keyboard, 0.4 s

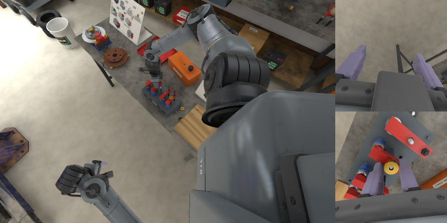R -76 850 545, 0 100 0, -1 0 100, 32. L -301 718 -23, 0 100 0, 9 0 100, 94. Base. Head -85 68. Camera 1020, 0 93 38, 100 0 0

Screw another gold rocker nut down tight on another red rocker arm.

R> x32
